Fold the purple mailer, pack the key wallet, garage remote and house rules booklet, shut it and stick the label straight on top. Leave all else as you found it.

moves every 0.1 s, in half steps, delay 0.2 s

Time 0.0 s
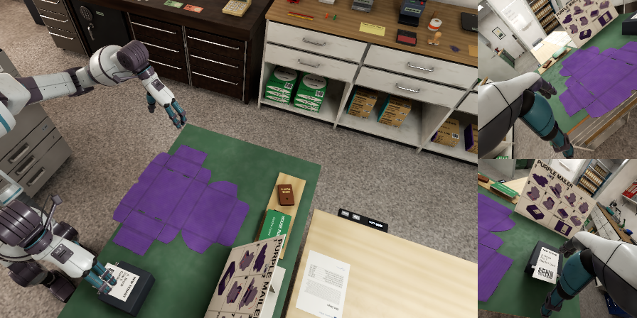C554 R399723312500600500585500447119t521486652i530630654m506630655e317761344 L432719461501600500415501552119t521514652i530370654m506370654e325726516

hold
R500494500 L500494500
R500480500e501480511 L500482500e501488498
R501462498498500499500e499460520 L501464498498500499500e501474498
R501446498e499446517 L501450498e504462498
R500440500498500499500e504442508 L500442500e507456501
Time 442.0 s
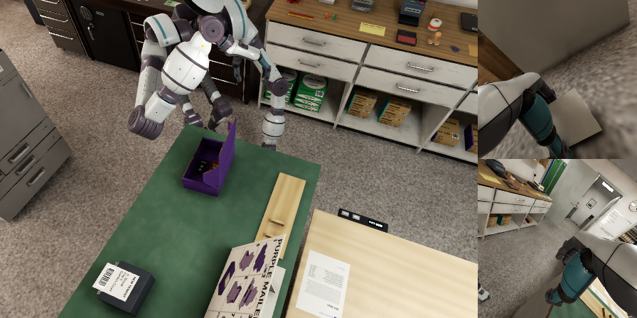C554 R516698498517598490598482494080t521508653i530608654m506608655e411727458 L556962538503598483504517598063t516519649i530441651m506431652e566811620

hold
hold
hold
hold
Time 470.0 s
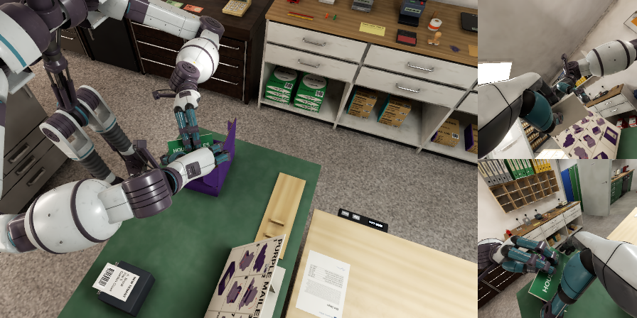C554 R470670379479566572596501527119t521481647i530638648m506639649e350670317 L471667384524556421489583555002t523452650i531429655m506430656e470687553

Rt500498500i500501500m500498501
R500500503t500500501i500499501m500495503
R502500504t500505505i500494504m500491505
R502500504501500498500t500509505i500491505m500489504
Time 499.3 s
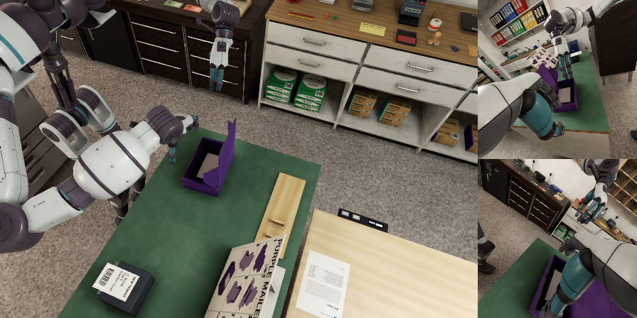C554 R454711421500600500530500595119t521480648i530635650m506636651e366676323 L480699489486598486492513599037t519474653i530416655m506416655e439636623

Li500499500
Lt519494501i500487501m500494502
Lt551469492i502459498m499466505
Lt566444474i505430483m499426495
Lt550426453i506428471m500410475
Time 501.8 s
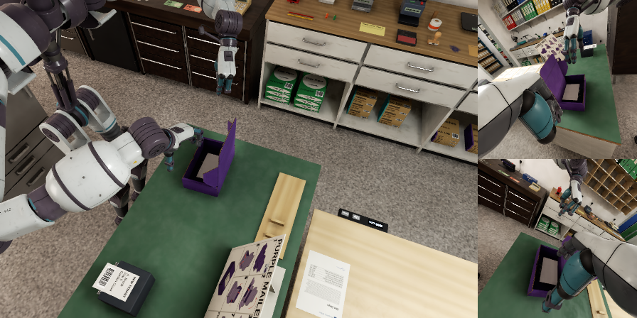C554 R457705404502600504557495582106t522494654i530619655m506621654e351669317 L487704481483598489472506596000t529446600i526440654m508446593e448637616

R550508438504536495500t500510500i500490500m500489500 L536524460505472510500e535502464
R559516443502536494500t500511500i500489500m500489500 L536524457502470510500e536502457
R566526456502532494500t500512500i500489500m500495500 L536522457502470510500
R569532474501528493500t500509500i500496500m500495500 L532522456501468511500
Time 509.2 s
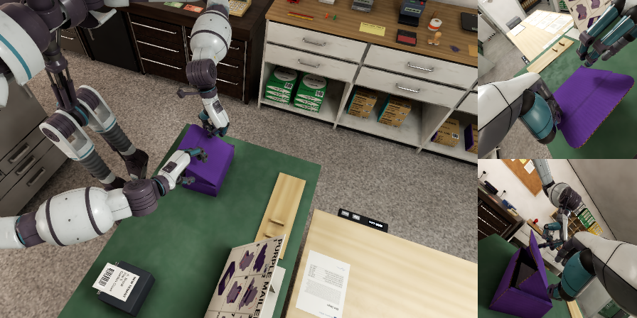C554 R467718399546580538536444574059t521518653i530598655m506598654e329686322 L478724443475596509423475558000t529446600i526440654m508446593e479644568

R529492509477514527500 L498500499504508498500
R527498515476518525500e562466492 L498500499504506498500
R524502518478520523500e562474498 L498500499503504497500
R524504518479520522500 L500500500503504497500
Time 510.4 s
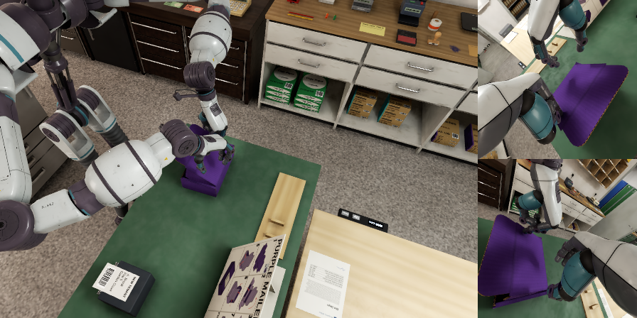C554 R482718404500600492579505562059t521518653i530598655m506598654e371674325 L478724443482596519428474565000t529446600i526441654m508446593e481642563

R523514519488526524500 L498500499501504498500
R520516520489526525500 L500500500501504498500
R520514520489526525500 L500500500501506498500
R521516518491526526500 L500500500501506498500
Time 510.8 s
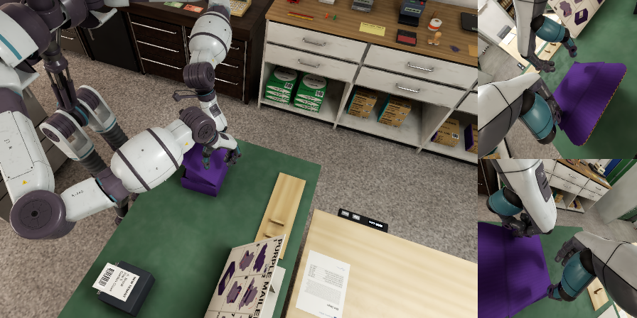C554 R486721408480597485586524545059t521518653i530598655m506598654e387675332 L478724443483596521430473566000t529446600i526441654m508446593e482641562

R521518518494526526500 L498500499503504497500
R519520518494526526500 L498502499504504498500
R519520518495526525500e553496542 L498502499504506498500
R519522518496526526500 L498500499504508498500
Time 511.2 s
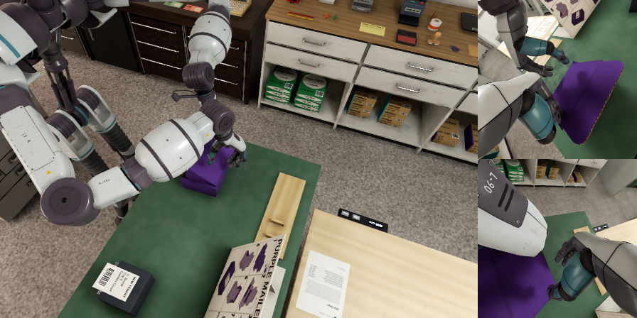C554 R489724412459590486586543526059t521518653i530598655m506598654e400675341 L478724443486596523432473568000t529446600i526441654m508446593e482641561

R515528516498526524500 L498500499503508497500
R508532515499522520500 L500500500504510498500
R498534514500516516500 L498500499505512497500e505488488
R487538512499510510500 L500500497507514498500
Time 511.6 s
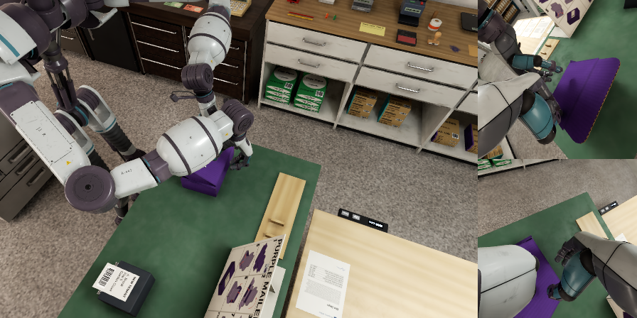C554 R492728416441580493580560509059t521518653i530598655m506598654e410675351 L478724443488596526435473571000t529446600i526441654m508446593e482640560

R479538509 L497494495506512500500
R486524504 L498472487504510501500
L491450482506510502500
R500500500 L479444488506508505500
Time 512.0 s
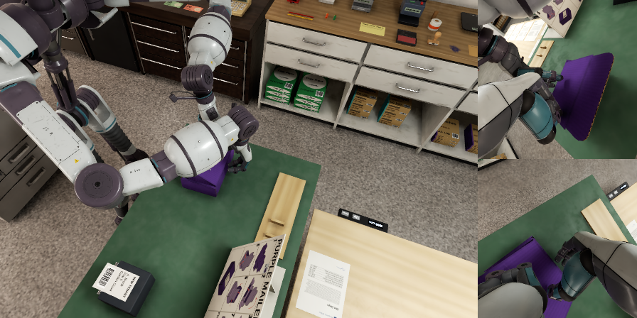C554 R490736419434575498575566502059t521518653i530598655m506598654e411679354 L478724443492595531441470575000t529446600i526441654m508446593e483638557

L460456495505506507500e504470485
L443464499505504510500e504476485
L430470496507504511500e504484477
L424480488507504511500e506492465
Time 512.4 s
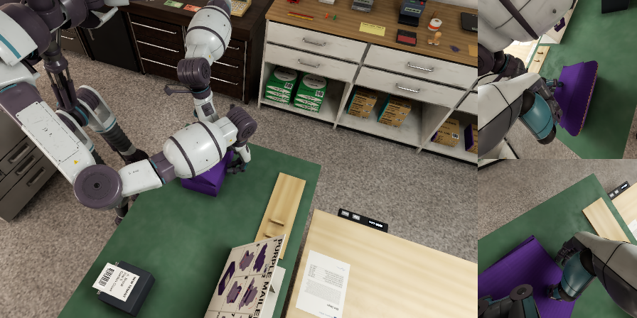C554 R489737419434575498575566502060t521518653i530598655m506598654e411680354 L473714440491593535447466578000t529446600i526441654m508446593e484632554

L422490478507504511500e509496452
L422504471507504511500e511506438
L433510467506502508500
L461508478503502505500
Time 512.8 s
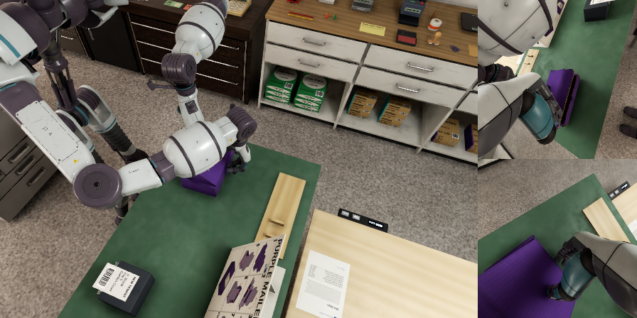C554 R489737419434575498575566502060t521518653i530598655m506598654e411679354 L458709438486591539452459578000t529446600i526441654m508446593e486630547

L487502491
hold
hold
Rt501500500
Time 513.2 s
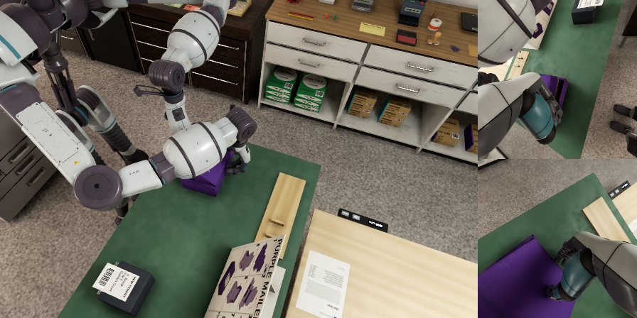C554 R489737418434575498575566502060t521518653i530598655m506598654e411680354 L448711433483589542455455577000t529446600i526441654m508446593e487631538

hold
R498500499
hold
hold
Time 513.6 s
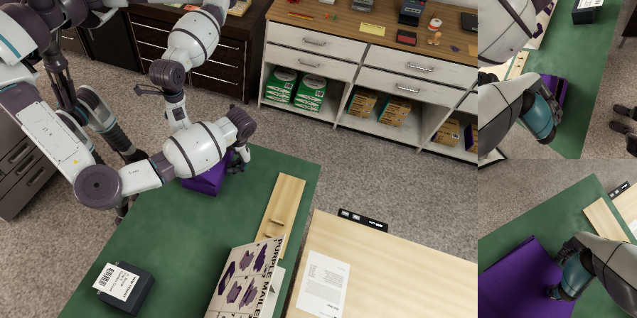C554 R489737419434575498575566502060t521518653i530598655m506598654e411680354 L448711434483589541455456577000t529446600i526441654m508446593e487632539

L498500499503500500500
R502502501500496500500 L491492495511500496500
R503502503500494500500 L485488490518502489500
R504502501 L489496485516504482500
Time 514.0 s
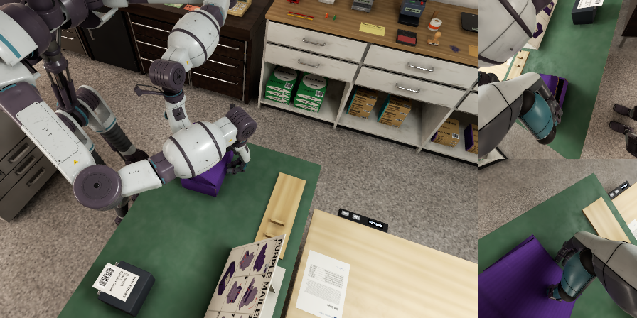C554 R489737419434575498575566502060t522518653i530598655m506598654e410680354 L448711434483589542455455577000t529446600i526441654m508446593e487631538

L499510489508504475500
Rt500500501 L511522493501504474500
R499500502 L517526496495504475500
L510532498494504474500e499500473
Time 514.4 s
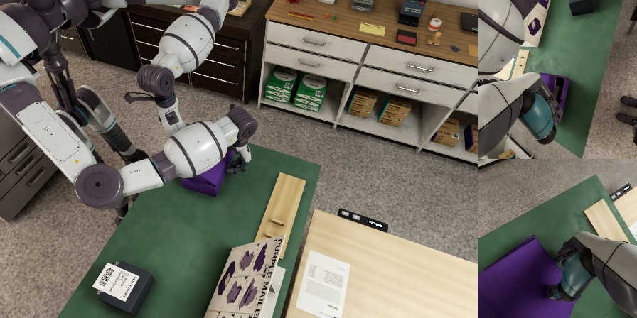C554 R490737419434575497575566504060t522517653i530598655m506598654e411679355 L447710432494586550451453573000t529446600i526441654m508446593e487627526

Rt500501500 L497536500492504469500e497502466
L489538501492500467500
R498500499500500497500 L489540501493496465500
Rt500501499 L494542500493494465500
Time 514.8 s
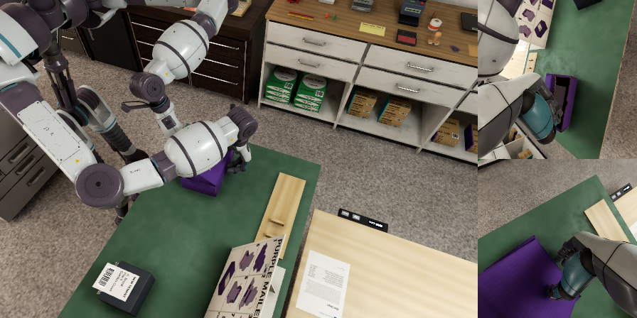C554 R490737419434575496575566504061t521517654i530598655m506598654e411679355 L450717431512587547444466576000t529446600i526441654m508446593e487628521

L501542498493494468500
L511538496493494471500
Rt500499500 L518534494496496471500e491518448
L525530492499506470500i500498501e492504451
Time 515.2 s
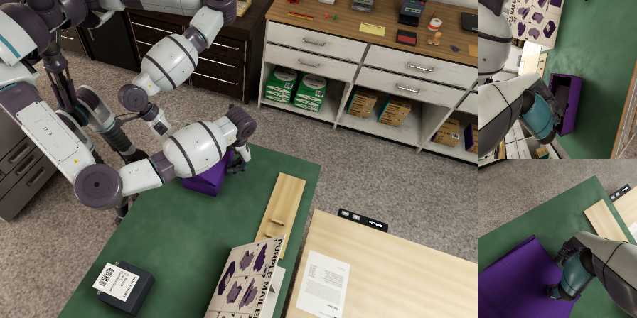C554 R489737419435576496576565504059t521519653i530598655m506598654e411679354 L450725431530585543436485575000t529446600i526441653m508446593e486633510

Ri500495500 L531526492503514471500e492496459
L528520495508522478500i499496501
Ri501490500 L524516499514526483500i499494502e498496493
Ri501488500 L521512500516528487500e502508510
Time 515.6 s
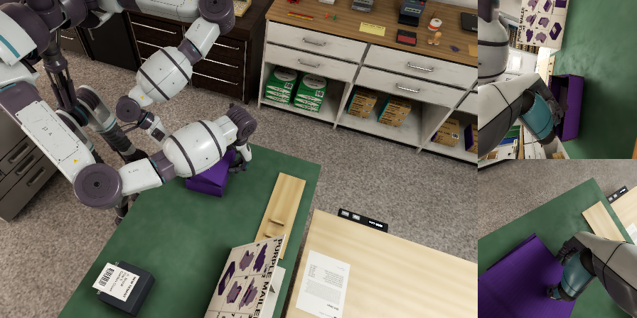C554 R491736419436577497577564504063t521518653i529604654m506599654e411679354 L453729429547579540436499577000t529446600i527444652m508446592e484635500

Rt500504500i500496500m500498500 L521510500516528487500i499494502e506516521
Rt501507500i500496500 L520510501516528490500i498493502e508518528
L521512500521528494500i498492503m500499501e507514532
L523514498524526497500m500499501e507508532
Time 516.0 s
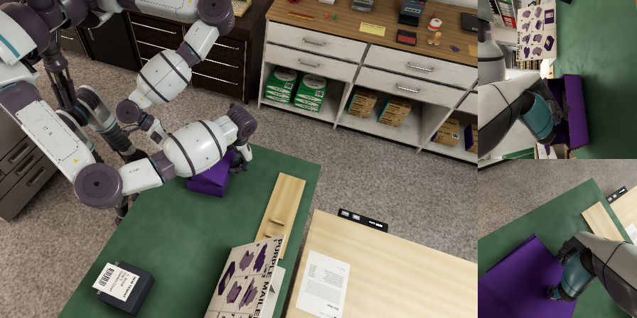C554 R491736419436577497577564503065t521517653i530605654m505600654e411679354 L456731428566567533456499590000t529446600i527445652m508446592e484635499

L524514497527526499500i498490504e505492522
L524516497530526499500i498491503m499499502e504492520
L524516497530526499500i498490503e505494522
R487510502502498501500 L520518498534522503500e502488513
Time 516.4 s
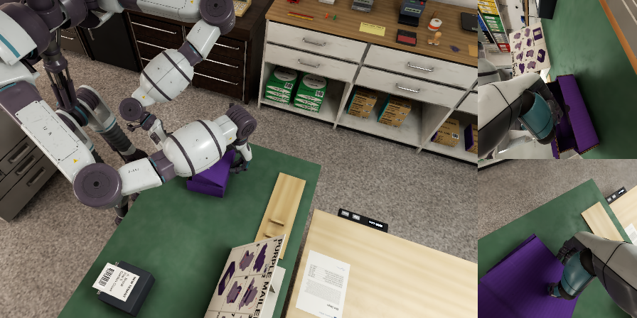C554 R491736419437577496577563503061t521523653i529607654m505602655e411679354 L458732428576559527476488596000t529446600i526443653m510446592e485637504

R485510503501498498500 L520516498536516507500i498491502m497498502
R483512501501498496500 L520516498539514507500m497498502e500482497
R482512503504498495500 L518518497540514508500e500498500
R482514503504498493500 L517518499542514507500i498492502m497498503e499498492
